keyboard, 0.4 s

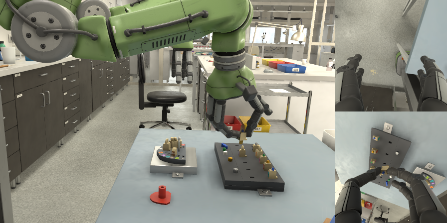R 142 198 653, 15 96 25, -94 22 -26, 10, tips 18 -27 145, 18 0 139, -18 8 146, -18 -99 132. L 50 141 1096, 0 100 0, 9 0 -100, 126, tips 18 74 147, 18 -74 147, -18 -74 147, -18 74 147. Base. Camera 298, 1 24 97, 100 -2 0

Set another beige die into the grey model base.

R> a41 w6 i1 q16 x10 thumb 0 2 0 index 0 -2 0
